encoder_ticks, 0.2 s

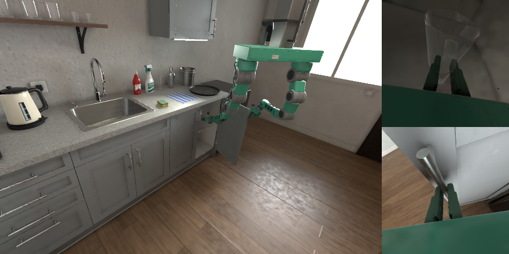R joints 11 -22 19 90 103 -135 -55, 295 -110 739, -16 80 -57, 98 19 0, 12. L joints -12 13 7 34 -94 -41 -46, 602 247 612, 84 40 -36, 43 -90 0, 22. Torso joints 347. Base. Camera -1072 962 1506, 83 -29 -49, -29 -95 7
2177,1798,2266,3069,3215,513,1417,12,1915,2195,2133,2431,978,1581,1520,22,347,0,0,2048

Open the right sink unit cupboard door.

2170,1808,2263,3064,3203,533,1413,0,1920,2203,2128,2425,969,1584,1525,56,347,0,0,2048
